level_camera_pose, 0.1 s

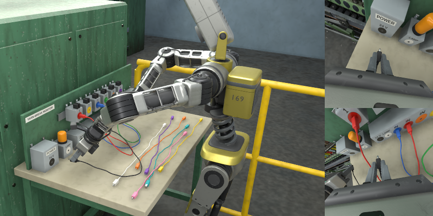R -209 680 1378, -65 76 -4, 37 36 85, 13. L -317 737 1199, -57 81 14, 24 0 97, 13. Base. Camera 809, 2 38 92, 100 -6 0
R448670595435576496537536585013 L421684550443581514524500597013 B500500500

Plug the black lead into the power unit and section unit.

R444682597432572488535546582000 L415686548445581520534500594000
